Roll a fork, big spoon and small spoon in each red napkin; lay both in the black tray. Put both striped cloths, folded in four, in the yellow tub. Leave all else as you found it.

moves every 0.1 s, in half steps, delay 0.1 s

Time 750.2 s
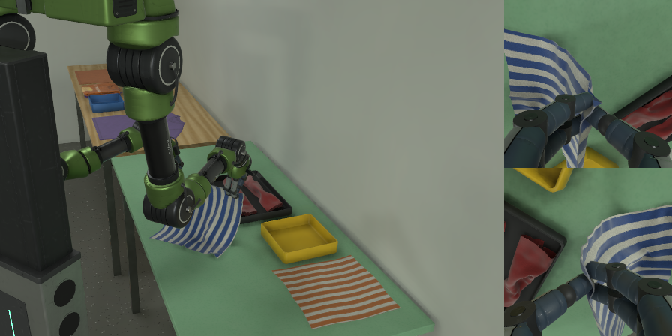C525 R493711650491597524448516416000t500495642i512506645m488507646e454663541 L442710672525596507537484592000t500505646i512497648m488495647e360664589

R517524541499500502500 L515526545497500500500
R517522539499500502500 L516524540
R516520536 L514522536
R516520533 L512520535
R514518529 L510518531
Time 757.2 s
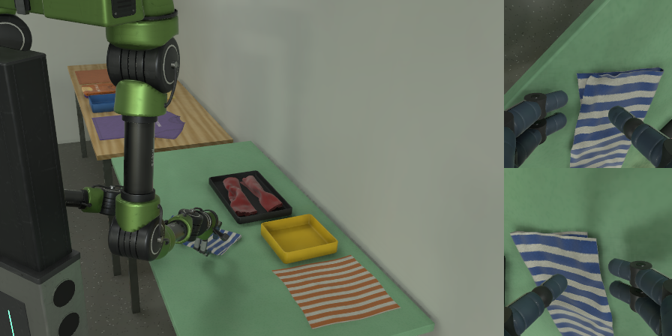C525 R473740619508588548450545426038t500472646i512527646m488527646e441662504 L424741643536588532535456583038t500528646i512473647m488473647e333662568

R485464490482498512500 L503462485481500506500
R484460491481498513500 L502460487480500508500
R486460492481498513500 L501460488480500508500
R489460495482498512500 L501460491480500508500
R492462497482500512500 L503460492480500508500
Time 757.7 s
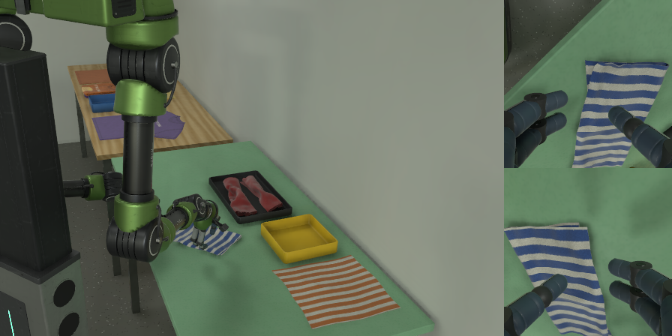C525 R471733617500593537447532421038t500472646i512527646m488527646e441662503 L424734640531593521536468588038t500528646i512473647m488473647e332662568

R496468499486500510500 L503466495484502506500
R498478499 L502478497489502505500
R498488499
hold
hold
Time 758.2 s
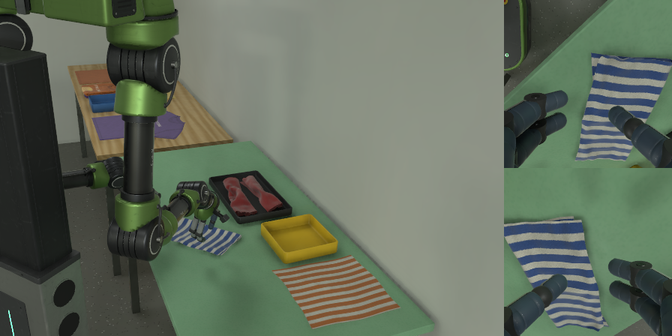C525 R470728617495595529446522419038t500472646i512527646m488527646e441662504 L425728639527596511538479590038t500528646i512473647m488473647e334662568

hold
B501502498
B503508490
B507518477
B512529463
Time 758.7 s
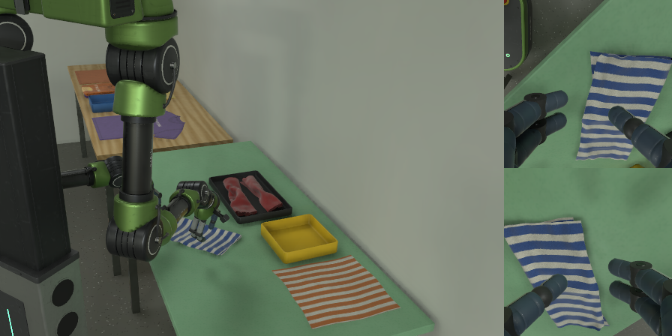C525 R471728616495595529444522420038t500472646i512527646m488527646e440662505 L426728640527596511540479589038t500528646i512473647m488473647e333662570

B517538451
B520546441
B523552433
B526557426
B528560422
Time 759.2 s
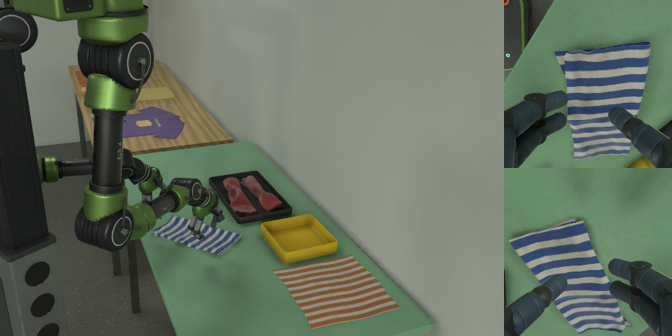C525 R471728619501595530430522432038t500472646i512527646m488527646e421662514 L431728651529596505557479580038t500528646i512473647m488473647e328662597

B529562420
B529561420
B528559422
B526555428
B523550436
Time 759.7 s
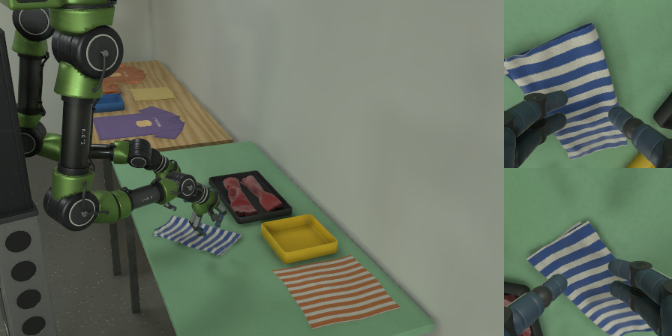C525 R473728623509596528413522455038t500472646i512527646m488527646e396662535 L444728664529596496577479561038t500528646i512473647m488473647e330662641

B519542445
B514534455
B510525467
B506515481
B502507491
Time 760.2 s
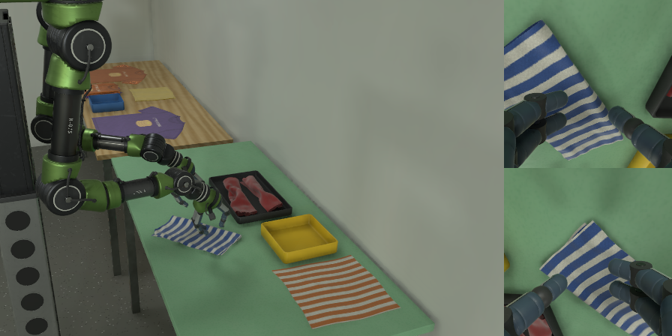C525 R475728624514596526407521470038t500472646i512527646m488527646e383662553 L454728670528596491586479547038t500528646i512473647m488473647e338662669

B498508490
B494517479
B491529465
B489540453
B488549442
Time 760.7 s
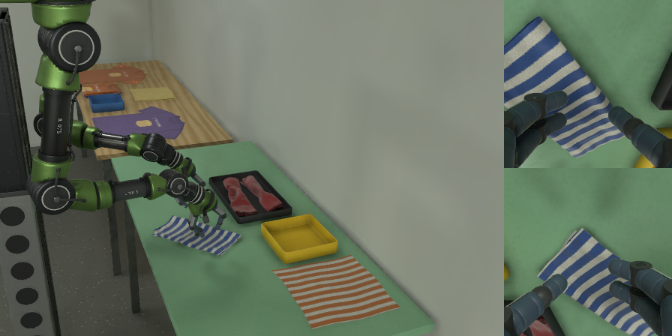C525 R471728621515595526405521477038t500472646i512527646m488527646e375662558 L454728668527596490589479540038t500528646i512473647m488473647e338662677

B486557433
B485562426
B484565422
B485566420
B485566420
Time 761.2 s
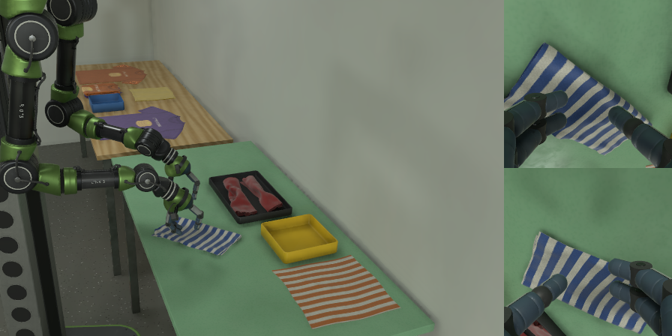C525 R453728621522595520402522502038t500472646i512527646m488527646e347662582 L448728671524596483596479516038t500528646i512473647m488473647e339662706

L500500500 B485564422
B485560428
B487554436
B489546445
B491536456
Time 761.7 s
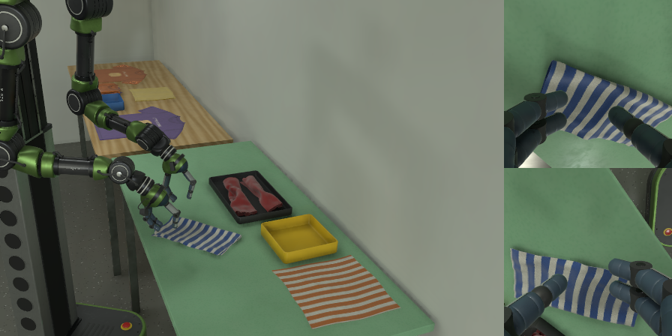C525 R436728625526595514406522527038t500472646i512527646m488527646e322662614 L444728674519596477597479491038t500528646i512473647m488473647e348662736

B493525469
B495514482
hold
hold
hold
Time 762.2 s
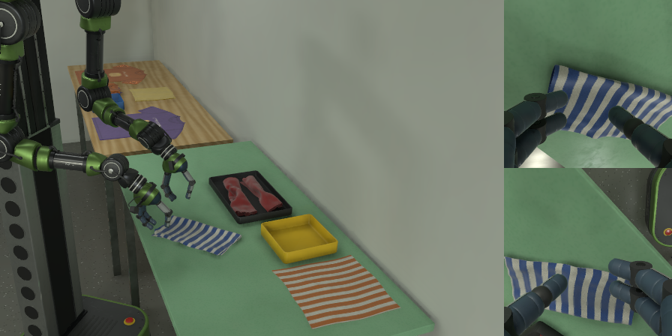C525 R432728626527595512409522534038t500472646i512527646m488527646e316662628 L443728675517596476596479483038t500528646i512473647m488473647e353662747

hold
hold
hold
R522494504500502503500 L520494490503504503500
R547488504500504508500t500499500m500501500 L544488474504508507500t500501500i500499500m500499500
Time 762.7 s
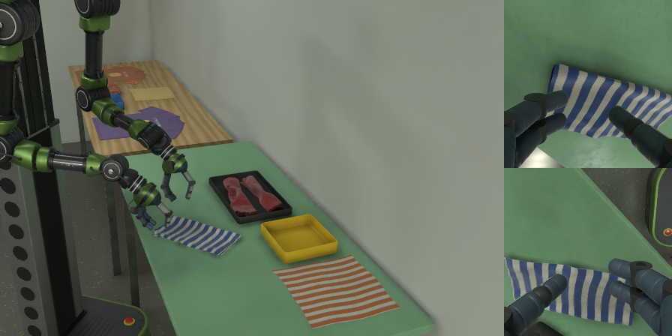C525 R432728626527596512409522534038t500472646i512527646m488527646e316662628 L443728675517596476596479484038t500528646i512473647m488473647e353662747

R575484503501506513500 L573482456506512510500
R592482504500506518500 L591480446509514513500
R612478505499508520500 L610478437512518516500
R624474507499508523500 L621474432513520518500
R633470510500510524500 L629470428513522518500
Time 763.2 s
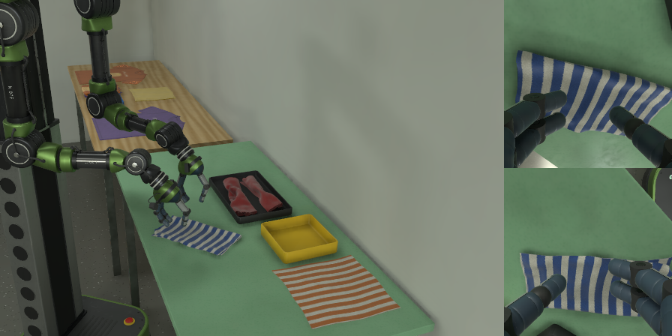C525 R448725626518598511408513538040t500471646i512527646m488528646e332664627 L458725665507598481596488474040t500529646i512472647m488472647e366664735

R633468510500510524500 L629468428513522518500
R626468509500508521500 L620468430513522515500
R614472508502508520500 L611470436513520515500
R599476506502506517500 L595474445512518511500
R582478508501506516500 L579476454511514509500
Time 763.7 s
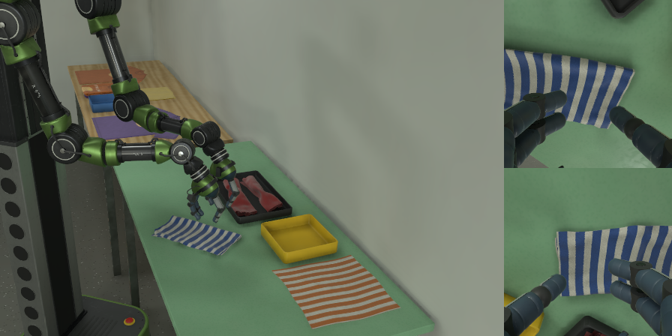C525 R473720627503599511410498543040t500471646i512527646m488528646e365660628 L482720652493599490592502460040t500529646i512472647m488472647e396659714

R555484505 L550482469507510505500
L526488485
hold
hold
L496498501500500500500
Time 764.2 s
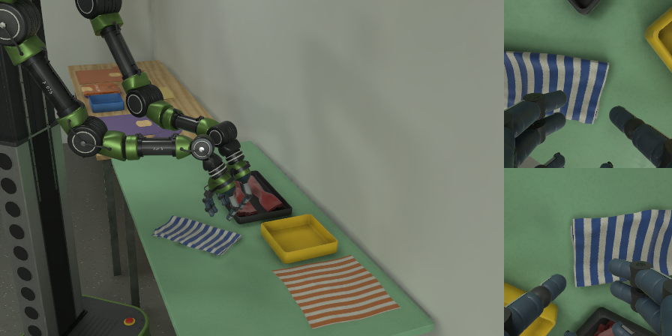C525 R482718628498599511411493545040t500471646i512527646m488528646e380654628 L491718647490599495589507455040t500529646i512472647m488472647e409651706

hold
hold
L500500500
R499498499 L500500500
R499498499
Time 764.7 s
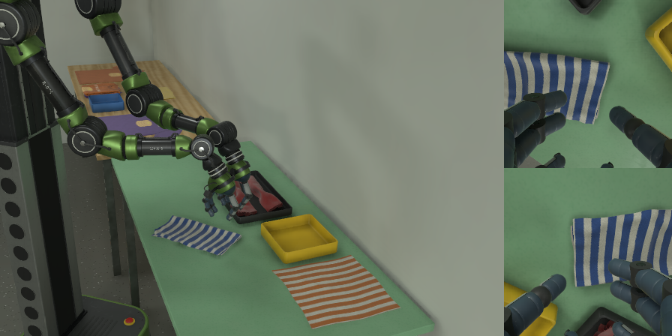C525 R482718628498599511411493545040t500471646i512527646m488528646e381654628 L491718646489599495589507455040t500529646i512472647m488472647e409651705

L499498499
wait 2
L499498501
hold
R497502500 L499502501
R497514500e504514499 L499514501e504514499
R497532500e504532499 L497532500e504532499
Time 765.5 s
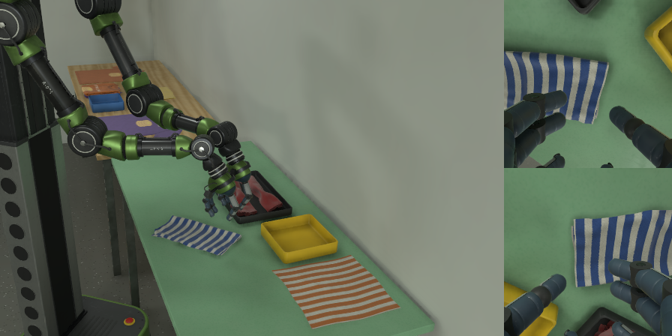C525 R482718628498599511411493545040t500471646i512527646m488528646e381654628 L491718646489599495589507455040t500529646i512472647m488472647e410650705

R497552500e504548499 L497552500e504548499
R499566501e506554500 L497566500e506554498
R499566501e506556500 L499566501e506554498
R499562501e504556499 L499562501e504554499
R499558501e504556499 L499558501e504554499
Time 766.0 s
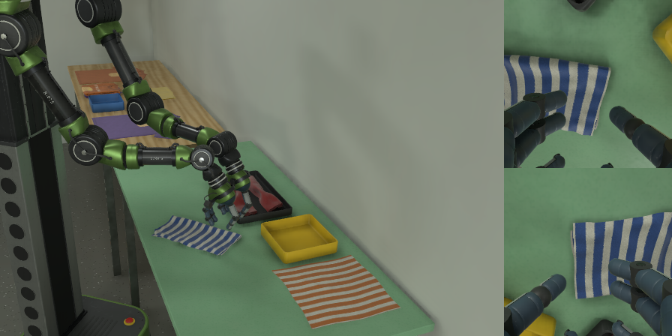C525 R482728628498599511411493545040t500471646i512527646m488528646e381662628 L491728646489599495589507455040t500529646i512472647m488472647e410659705

R496556501e504556499 L496556501e504556499
R496548501e503556500 L496548501e503556500
R497532500e503546500 L497530500e503546500
R499514501 L499514501
hold
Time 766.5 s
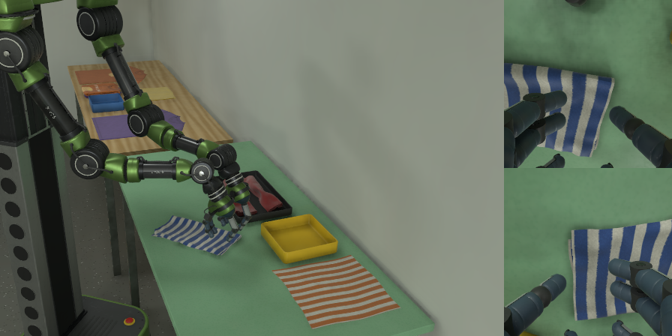C525 R482739628498599511411493545040t500471646i512527646m488528646e381674628 L491739646489599495589507455040t500529646i512472647m488472647e410670705

hold
hold
R497510500 L497510500
R496522498t500501500 L499520499500502500500t500499500i500501500m500501500
R496534498500502500500m500499500 L500534497
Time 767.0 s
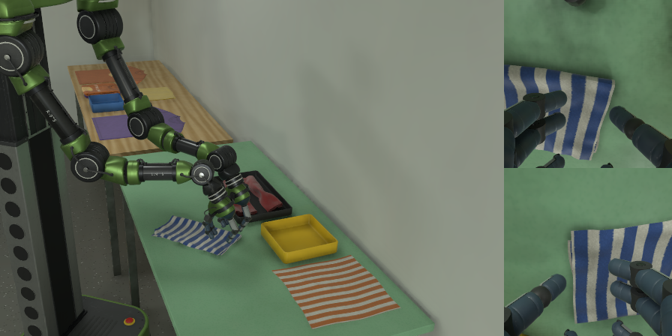C525 R482740628498599511411493545040t500471646i512527646m488528646e381675628 L491740646489599495589507455040t500529646i512472647m488472647e410672705

R495542497 L500542494500504500500
R497542497 L499542496
R496538498501502499500 L499536496
R496524498 L497524500
hold
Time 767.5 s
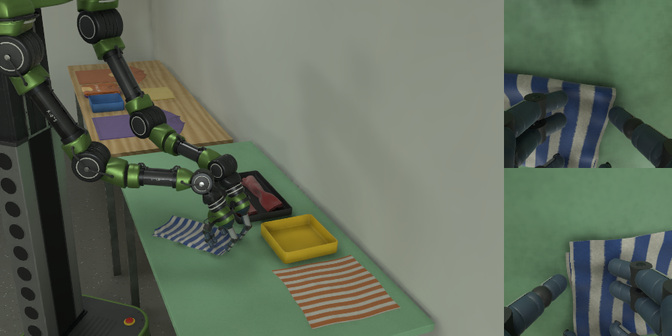C525 R481748627498599512412493546038t500472646i512527646m488527646e381675628 L491748645489599495588507453038t500528646i512473647m488473647e412670704

R497504500
hold
hold
hold
Lt500501500
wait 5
R499502501t500499500 L499502501
hold
R499504501
Lt500501500
hold
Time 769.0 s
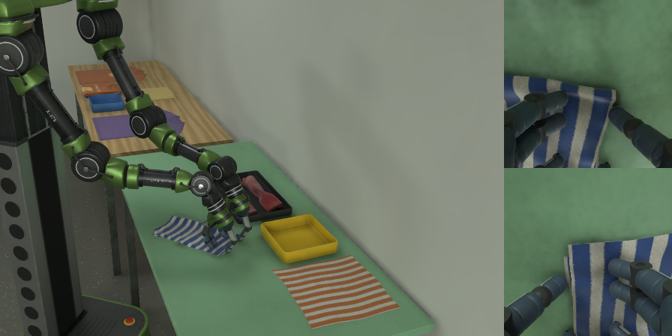C525 R481749627499599512412493546038t500472645i512527646m488527646e381675628 L491749645490599495588507453038t500528645i512473647m488473647e412670703

L499504501
hold
R497504503
Rt500498501 L497502500
hold
Lt500502501
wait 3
R499506501499500499500t500498501 L499504501499500499500
L499504501497500497500
R497506503497500497500 L496504501496500496500
R496504501499500496500 Lt500503501
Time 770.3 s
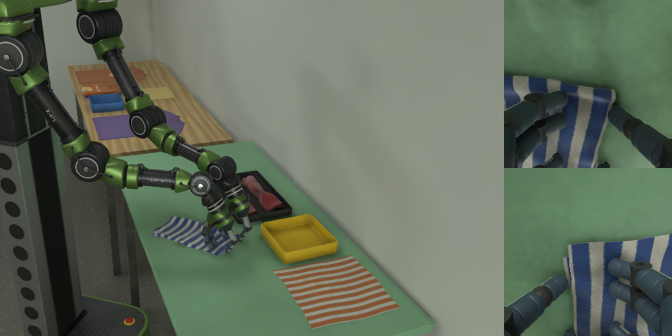C525 R481749627500599511412495547038t500472645i512527646m488527646e381675628 L491749645491599494588506454037t500527645i512473647m488473647e412670704

hold
R499506501t500497501 Lt500503501
R499506501 L499504501500500500500
hold
Li500499500
R499504501i500500501
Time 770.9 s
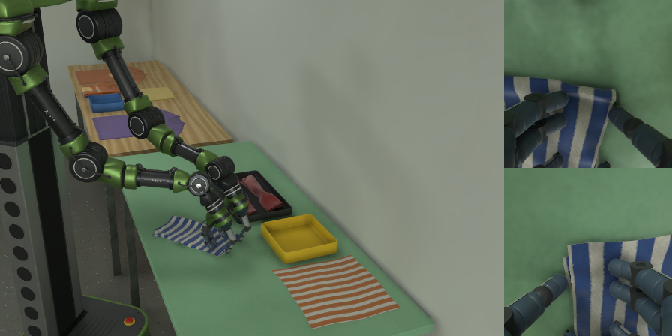C525 R481749627502599510412497547038t500472646i512527647m488527646e380676628 L491749645493599493588503454038t500528646i512473646m488473647e411671705

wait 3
Lt500504500
R499506501t500497500
hold
hold
L497504500i500499501
R499504501t500502500i500498500m500498500 Lt500499501i500502501m500502500
R496504501t500504499i500497500 Lt500494499i500504499m500505499
R494504502500500500500t500511497i500492498m500493498 L496504501t500486496i500511497m500511497
R493504504t500516495i500487497m500489497 L493506504t500478492i500517495m500517495
R493504504t500517494i500485496m500487496 L493502504t500482493i500516496m500515496
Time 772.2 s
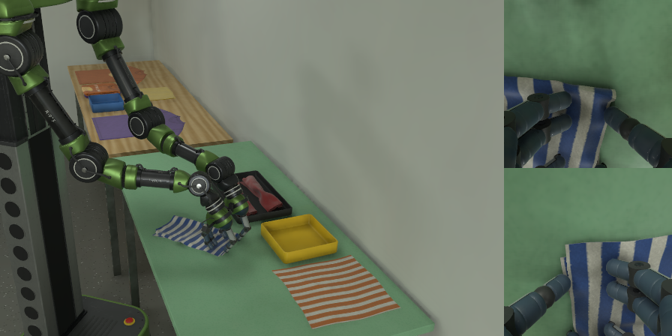C525 R481749627501599510412496547028t500478644i512523645m488523645e380676628 L491749645492599493588504454023t500520643i512479645m488480645e411671704

R493502504t500515494i500486496m500487496 L493500504t500488496i500512497m500511497
R493500504t500511497i500489498m500490498 L493500504t500496501i500506500m500505500
R493500504t500506499 L491500502t500501503i500501501m500501501
R493502504t500502501m500497501 L490502504t500503503i500500502m500499502
R493506504t500500502i500498501m500498501 L490504504t500503503i500499502
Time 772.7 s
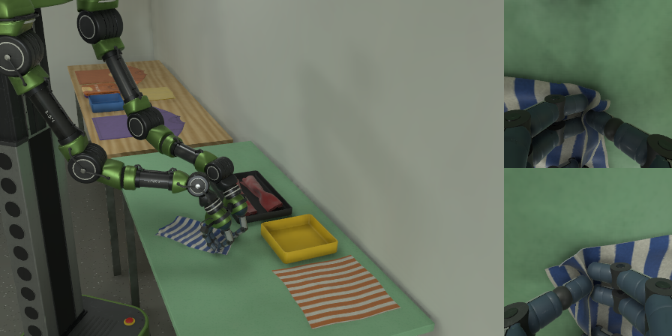C525 R480750628501599510412496547000t500494639i512508642m488509642e378676628 L490750646492599493588504454000t500507640i512491643m488492643e409672705

R493508504t500499502m500499501 L491504505t500503503i500498502m500499502
R491510505 L491506505
R491508505t500501500i500499501m500499500 L491506505t500501501i500498502m500501501
R491508505t500503500i500499501m500497500 L491506505t500498499i500501500m500503499
R490506504t500505498i500498500m500496499 L490506504t500496499i500502500m500504499
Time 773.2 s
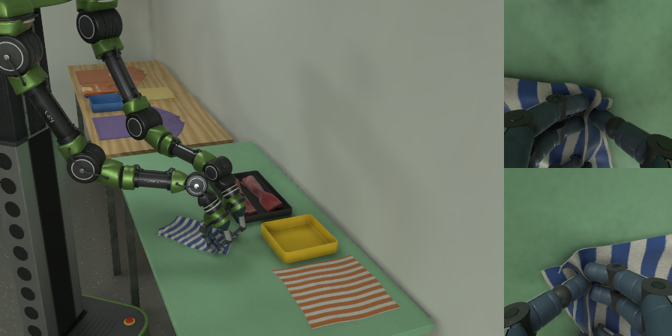C525 R479750628502599510412497547000t500492641i512505642m488508643e378677628 L489749646493599493588503453001t500510643i512492644m488491645e408673706

R488506505t500511495i500494498m500492497 L488506505t500491497i500505499m500508497
Rt500512495i500493498m500492497 L488506505t500488495i500508498m500510496
R488506505t500512495i500492498 L487506506t500487493i500509496m500511495
R487506504 L488506508t500486493i500510496
Rt500513494m500492496 L490504506
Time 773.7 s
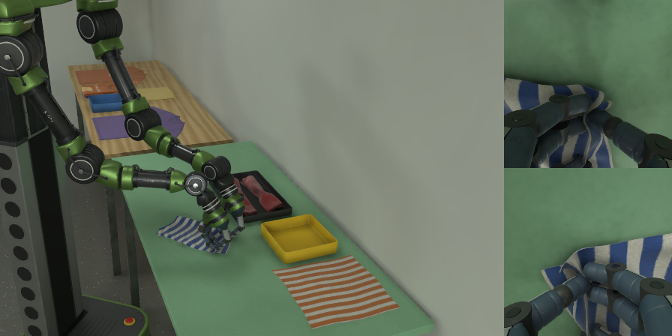C525 R478750629502599510412497547000t500493642i512505643m488505643e377677629 L488749647493599493588503453000t500507642i512495643m488494644e407673707

Ri500492497
L496506504
Ri500491497
hold
L496506504
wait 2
R493502501 L496500504
R491494502 L494494502
R491486502 L493486504
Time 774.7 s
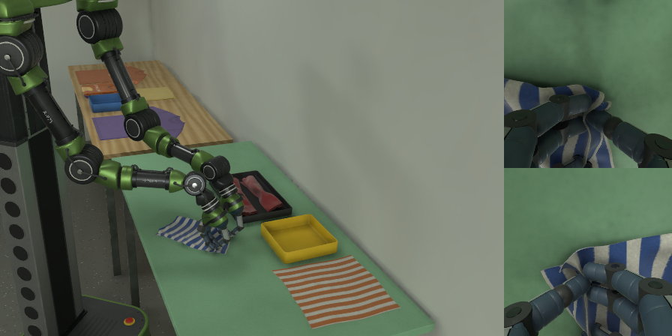C525 R477750629502599510412497547000t500493642i512504643m488505643e376678629 L487749647493599493588503453000t500507642i512495644m488494644e406674707

R493476504m500491496 L494476502
R494470502t500513493 L494470502m500511495
R494468502 L494468502
R496470501i500490496 L494472502
R497476503 L496476501
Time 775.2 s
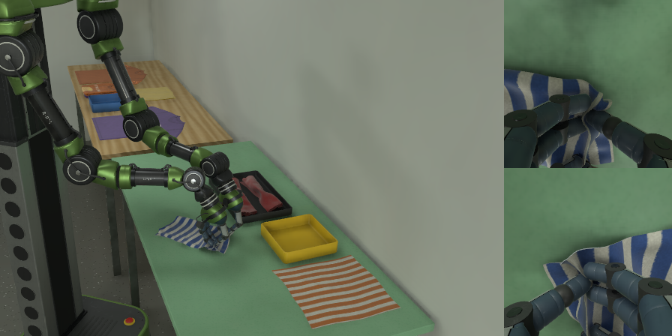C525 R476746630502599510412496547000t500494642i512505643m488505644e374678629 L486746648492599493588504454000t500507642i512494644m488494644e404675708

R499484501
hold
hold
hold
hold
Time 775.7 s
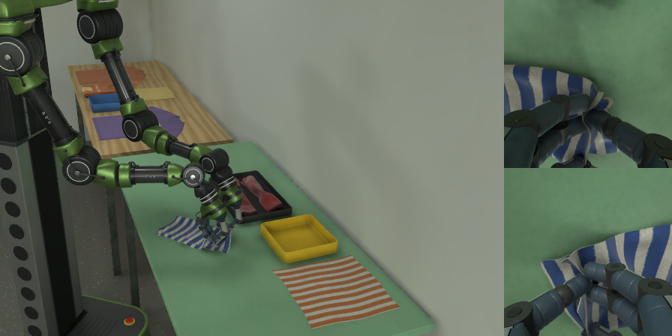C525 R476743630501599510412496547000t500494642i512505644m488505644e374678629 L486743648492599493588504454000t500506642i512494644m488494644e404675709

hold
L499498501
R496496501 L499496501
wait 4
R500506500 L499504501
R500514500 L500510500
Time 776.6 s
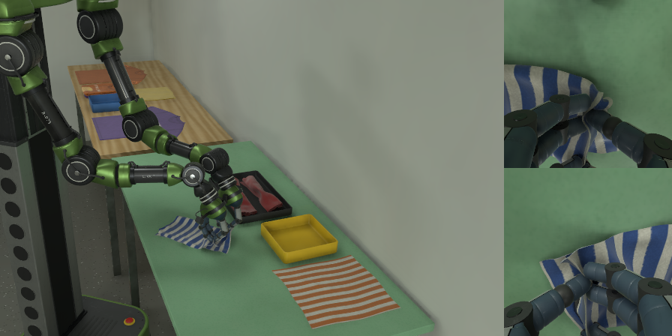C525 R476742630501599510412496547000t500494642i512505644m488505644e373679629 L486742648492599493588504454000t500506642i512495644m488494644e404675709

R503522500 L500516500
R504526499 L501518499
R504526499501500501500 L503518500
R503522500 L503516500
R500516500 L500510500
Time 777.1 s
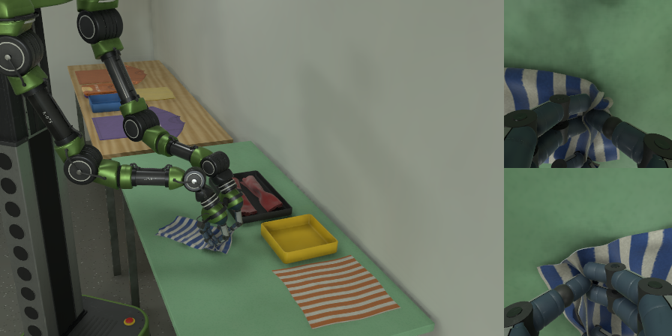C525 R477747630501599511412496547000t500494642i512505643m488505644e375678629 L487746647492599493588504453000t500506642i512495644m488494644e405675708

hold
L497500500
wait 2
R500500500t500512495i500492497m500493497
R501498499t500503499i500499500m500500499
R503498497t500493502i500508502m500508502
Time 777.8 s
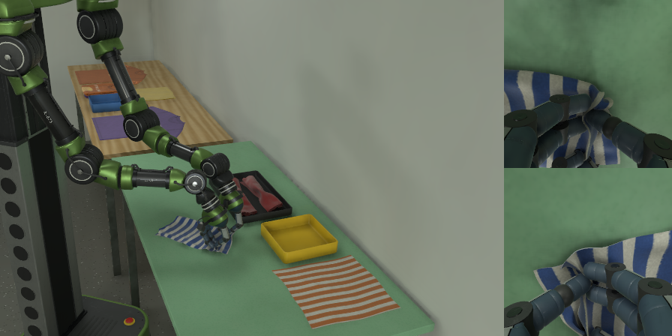C525 R477749630501599511412495547000t500494642i512505644m488505644e376678629 L487747647492599493588504454000t500506642i512495644m488494644e405675708

R506498495t500490503i500510503m500510503
R509500495t500484503i500515502m500515503
R510498496t500492501i500507501m500507501
R510500496t500488500i500510500m500510500
R509500495t500489500
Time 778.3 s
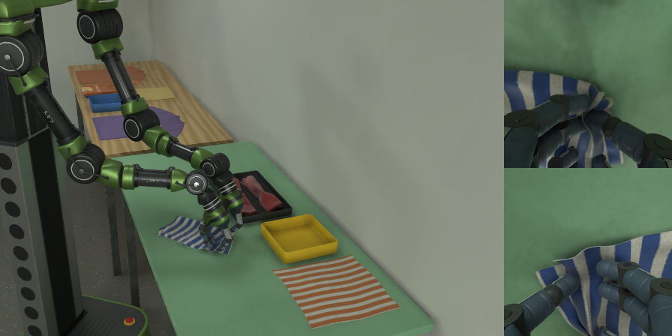C525 R479749629501599511412495547019t500482645i512518646m488518647e377677629 L487747647492599493588504454000t500506642i512495644m488494644e405675708

R506500495t500490501
Rt500493501
hold
Rt500500501i500498500m500498500
Rt500506499i500495499m500495499
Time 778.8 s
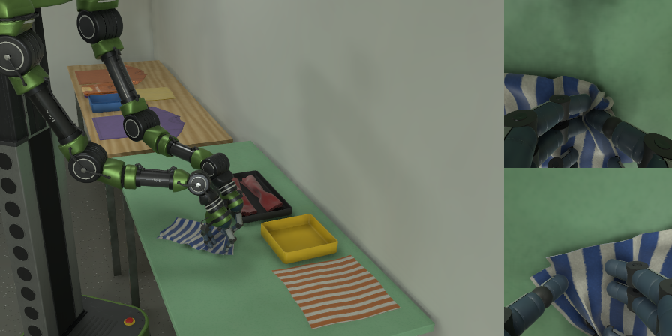C525 R480749628501599511412495547035t500472645i512524646m488524646e379676628 L487747647492599493588504454000t500507642i512495644m488494644e405675708

Rt500510497i500492498m500492498
Rt500509497m500493498
Rt500504500i500497500m500496500 L499498501
Rt500500501m500500501
Rt500498502
Ri500500501
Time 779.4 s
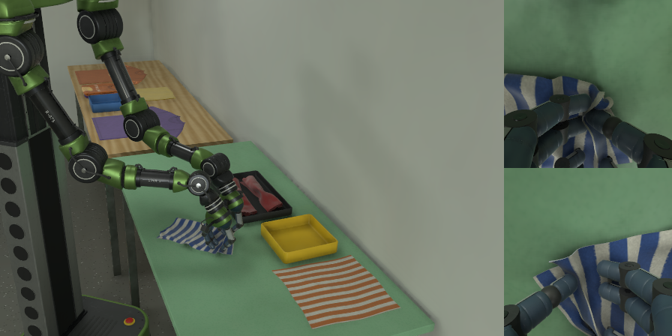C525 R480749628501599511412495547019t500481644i512517645m488517646e379676628 L487747647492599493588504454000t500506642i512495644m488494644e405675708

Rt500498501i500501501
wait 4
R500496500500498500500
R500494500500496500500m500501501
R503492500500494500500t500497501i500502501m500502501
R503492500500492500500t500496501i500505501m500505501
R504492499500492500500t500495500i500507500m500506500
R506494498500490500500t500496500
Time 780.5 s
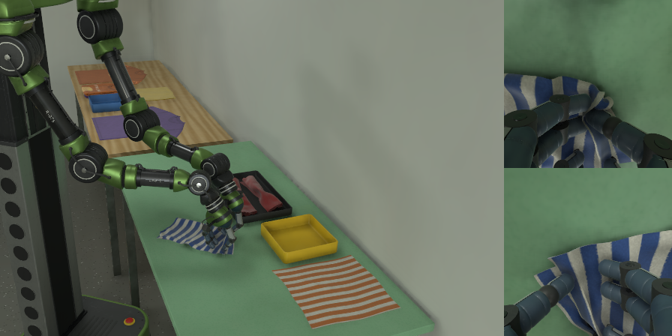C525 R481748628500599511410495544024t500478645i512519647m488519647e379676628 L487747647492599493588504454000t500506642i512495644m488494644e405675708

R509496498500488500500m500503500
R511498498500486500500
R513498499501486499500m500501500
R511500498503488500500
R508498500503490500500
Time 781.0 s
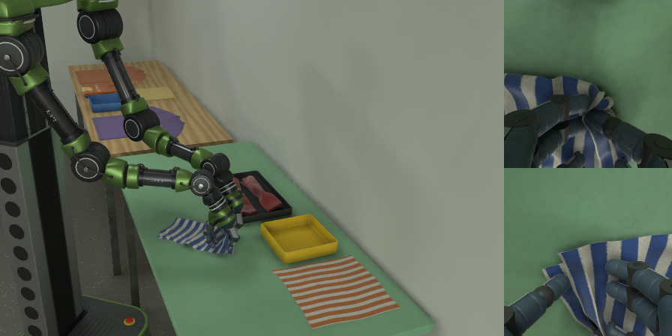C525 R483748628499599511407495537033t500474645i512525646m488524647e381675628 L487747647492599493588504454000t500506642i512495644m488494644e405675708

R506498500
R501500501500496500500
R500502500
R499502501
hold
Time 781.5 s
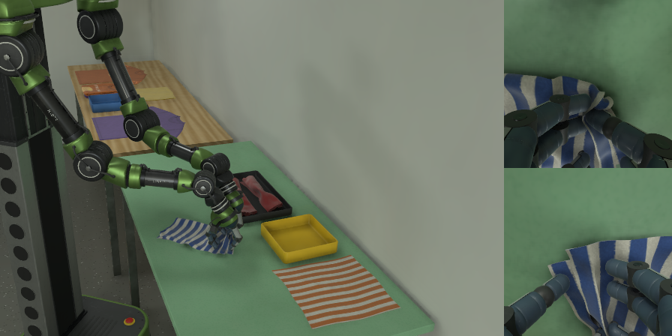C525 R484748628498599512406495532033t500474645i512525646m488525647e383674627 L487747647492599493588504454000t500506642i512495644m488494644e405675708

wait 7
R497500500
R497502500
R497506500
R499508501
R499508501
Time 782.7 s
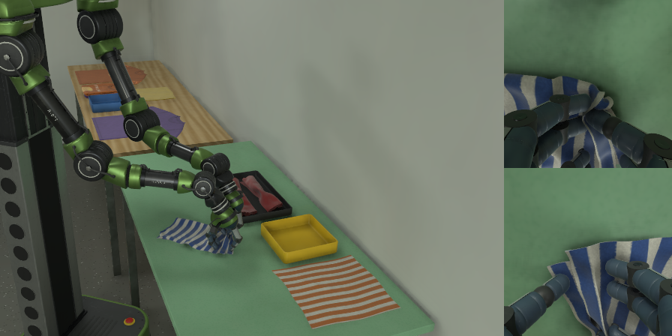C525 R484749628498599512406495532033t500474645i512525646m488525647e383674627 L487747647492599493588504454000t500506642i512495644m488494644e405675708

R497510503
hold
R497506503t500499501
hold
Rt500498501
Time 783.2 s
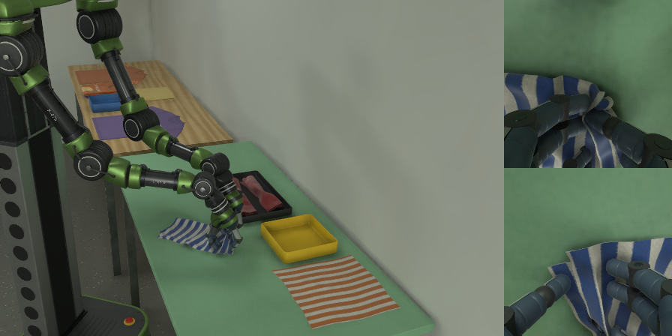C525 R484749628499599512406495532033t500475645i512525646m488525647e384673627 L487747647492599493588504453000t500506642i512495644m488494644e405674708

R496506501t500501500i500499500m500498500
R494504503t500507498i500494499m500493498
R491504502t500514496i500489497m500488497
R490504504501500504500t500519493i500484495m500485495
R491502502t500516494i500485496m500487496
R491502502t500509497i500490498
R491502502501498501500t500500502i500498501m500498501
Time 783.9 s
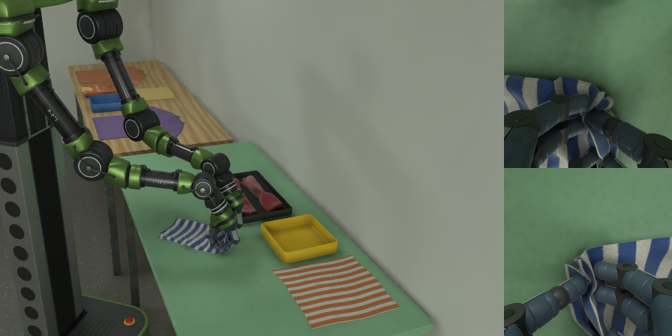C525 R483750628498599512406494532001t500493639i512511642m488510642e384674627 L487747647492599493588504454000t500506642i512495644m488494644e405675708

R490502504501498501500t500494504i500503503m500503503
R491506502501500504500
Rt500497502m500501501
Rt500498502
R496506501t500497502m500501501
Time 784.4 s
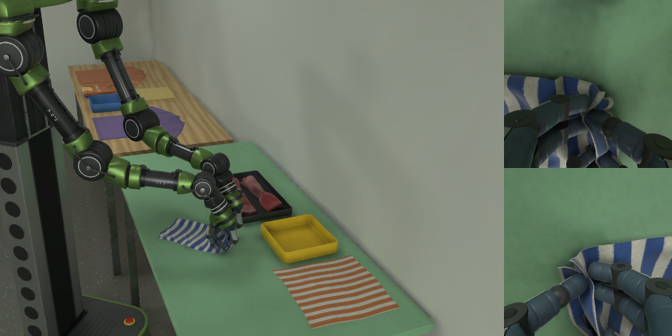C525 R483750629496599513406492532003t500490642i512509643m488511645e384674627 L487747647492599493588504454000t500506642i512495644m488494644e405675708

R494506502500500500500i500504502
Rt500496502
Ri500505502
Rt500495502m500501500
hold
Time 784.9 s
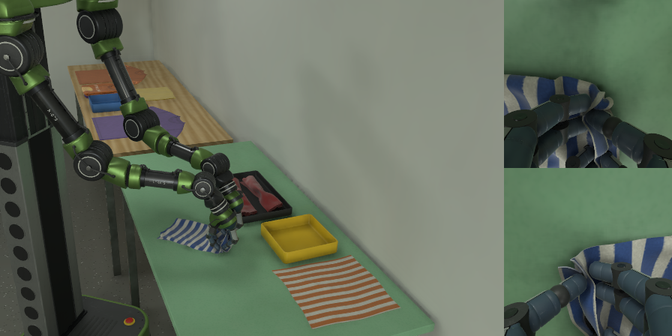C525 R483749629496599513406492532004t500490643i512510644m488513646e383674627 L487747647492599493588504454000t500506642i512495644m488494644e405675708

Ri500505503
Rm500501501
R496506501501500501500t500495503
R493506501501500504500t500496503i500503503m500500501
Rt500500501i500501501m500496499
R493506501501500504500t500507498i500495499m500491497
R491506502501500504500t500513494i500490496m500486494
R491506502502498506500t500514493i500489496m500487494
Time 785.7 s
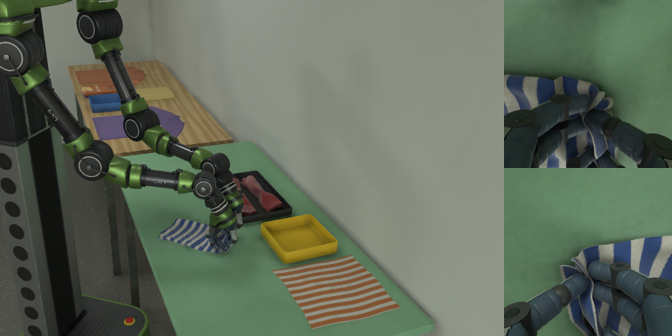C525 R482749629495599513406490532000t500492643i512508644m488508645e384673627 L487747647492599493588504454000t500506642i512495644m488494644e405674708

R491504502t500513493i500489496m500489495
hold
R491504502
hold
Rt500513493
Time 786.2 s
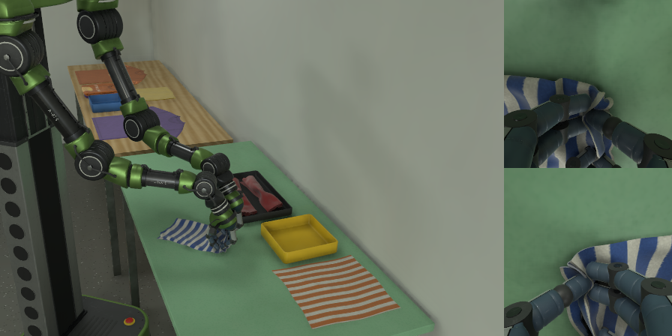C525 R481750629492599514406488531000t500493642i512507644m488507644e384673627 L487747647492599493588504454000t500506642i512495644m488494644e405675708

hold
R496506501
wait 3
R493498501 L499494501
R491490502499500499500 L499488501
R490480504499500496500 L496482501
R488472505498500491500 L496478501
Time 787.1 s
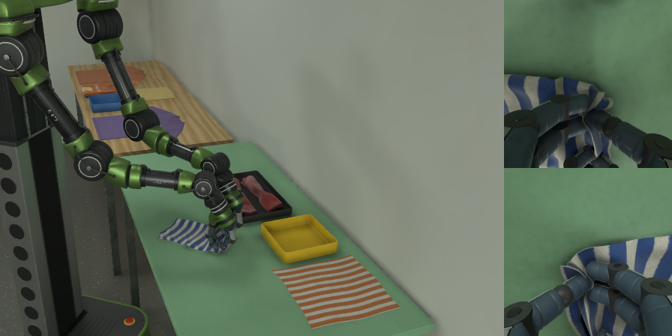C525 R481749629492599514406488531000t500493642i512507644m488506644e384674627 L487746647492599493588504454000t500506642i512495644m488494644e405675708

R488464505498500491500i500489496 L494476502
R488464505498500491500 L494474502
R490466504498500491500m500490496 L494476502
R491472502t500513493 L496480501
R493482501
